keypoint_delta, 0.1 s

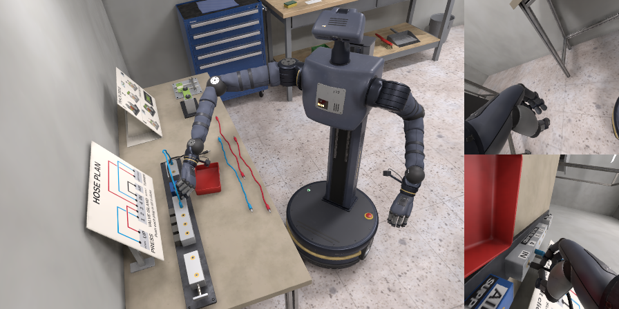R -364 1008 929, -75 49 -44, 50 0 -86, 0, tips 16 36 107, 18 55 109, 6 45 62, -10 43 56, -22 42 51. L 533 1277 923, 0 100 0, 62 0 78, 15, tips 15 -32 124, 21 -62 125, 4 -62 126, -12 -63 122, -28 -65 109. Base. Camera 1936, -9 66 75, 99 13 0

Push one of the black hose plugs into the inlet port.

R497516504500500500500500500t505526482i506477481m500500500r500500500l500500500 L499500500504500503498500496t500501501i500500500m500500500r500500500l500500500
